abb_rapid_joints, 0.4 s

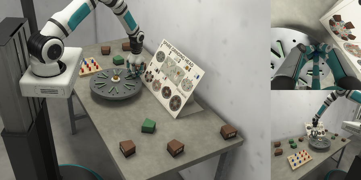R joints -51 55 91 0 34 118, 420 444 93, 0 0 -100, 38 -93 0, 14, tips 0 -14 147, 15 -5 147, 9 13 147, -9 12 147, -14 -4 147. Torso joints 822. Base. Camera 475 -1098 1082, -3 81 -58, 100 5 2
MoveAbsJ [-50.9,54.8,91.4,0.2,33.6,118.4], vmax, fine, tool0;
g_MoveTo 14.1;
Set_thumb [0.0,-14.3,147.0];
Set_index [14.6,-4.7,146.8];
Set_middle [9.0,12.8,147.2];
Set_ring [-8.6,12.4,147.1];
Set_little [-13.7,-4.2,146.6];
Set_torso [821.8];
Set_base [0.0,0.0,0.0];

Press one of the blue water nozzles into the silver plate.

MoveAbsJ [-52.1,51.0,93.0,0.2,35.7,119.8], vmax, fine, tool0;
g_MoveTo 24.5;
Set_thumb [0.0,-19.7,146.2];
Set_index [18.9,-6.8,146.0];
Set_middle [12.2,16.5,146.5];
Set_ring [-11.8,16.5,146.1];
Set_little [-18.5,-6.3,146.0];
Set_base [0.0,-0.1,0.0];
